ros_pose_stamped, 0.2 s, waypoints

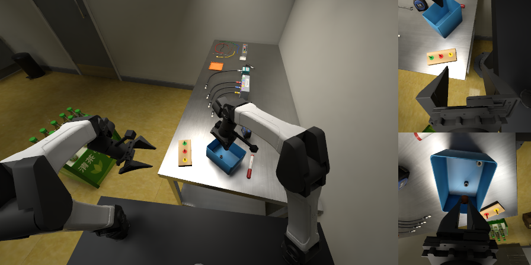R 419 -79 119, 15 12 -98, -77 64 -4, 15. L 291 221 203, 10 -67 -73, -99 -12 -2, 75. Camera 29 8 701, 62 7 -78, 11 -99 0
right_pose: {position: {x: 0.4188, y: -0.0795, z: 0.1194}, orientation: {x: -0.422, y: 0.902, z: 0.022, w: 0.092}}
right_gripper: {position: 0.0146}
left_pose: {position: {x: 0.2908, y: 0.2211, z: 0.2029}, orientation: {x: 0.694, y: -0.621, z: 0.279, w: 0.235}}
left_gripper: {position: 0.0750}

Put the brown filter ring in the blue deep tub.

right_pose: {position: {x: 0.4115, y: -0.1023, z: 0.1125}, orientation: {x: -0.427, y: 0.901, z: 0.017, w: 0.076}}
right_gripper: {position: 0.0046}
